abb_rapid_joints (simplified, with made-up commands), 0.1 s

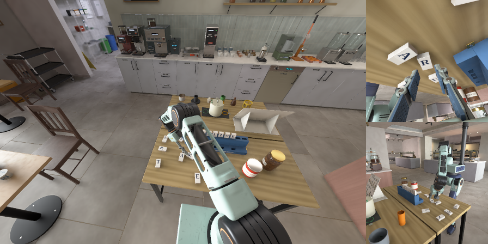R joints -30 76 6 62 -25 80 -19, 473 173 62, -28 -58 -77, 90 -43 -1, 39. Torso joints 379. Base. Camera 0 145 822, 70 9 -71, 13 -99 0
MoveAbsJ [-29.8,76.0,5.5,61.6,-25.2,79.7,-18.9], v10, fine, tool0;
g_MoveTo 39.1;
Set_torso [379.2];
Set_base [0.0,0.0,0.0];

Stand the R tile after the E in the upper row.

MoveAbsJ [-29.9,78.0,5.4,60.0,-25.2,79.4,-18.8], v100, fine, tool0;
Set_base [0.0,-0.2,0.0];
